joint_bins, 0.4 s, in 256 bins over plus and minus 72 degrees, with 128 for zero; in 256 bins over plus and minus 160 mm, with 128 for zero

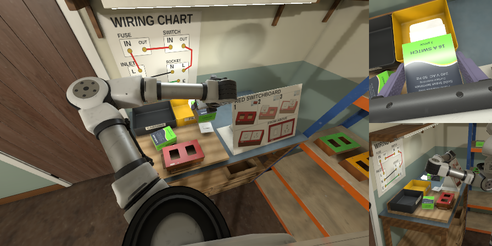R joints -38 108 83 128 111 91 -101, 704 -151 209, 64 11 -76, 17 -99 0, 87. Torso joints 659. Base. Camera 249 -9 599, 67 -8 -74, -12 -99 0

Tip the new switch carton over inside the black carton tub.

128 126 126 122 120 127 135 187 128 128 128 128
